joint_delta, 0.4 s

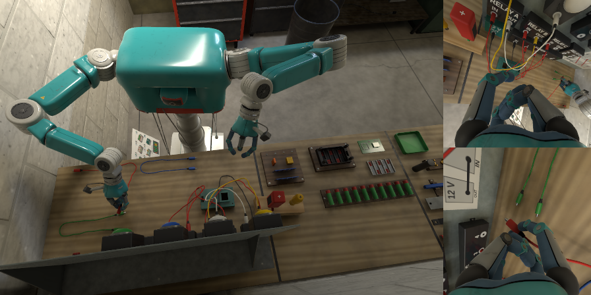R joints 88 55 -88 109 -125 68 107, 555 -196 964, 59 -4 -81, -74 39 -55, 0, tips 0 22 80, 11 0 123, 0 -7 98, -11 0 123. L joints 126 90 -93 129 -82 66 50, 424 249 1193, 58 -17 -80, 76 -24 60, 0, tips 0 -22 80, 15 0 123, 0 7 98, -15 0 123. Torso joints 443. Base. Camera 712 187 1860, -42 1 -91, 0 100 1

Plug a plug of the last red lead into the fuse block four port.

R490395496410490416428500t500501505i484500490m500490489r518500489 L498500499502497497502500t500499505i500500500m500509489r500500500 T502 B500500500
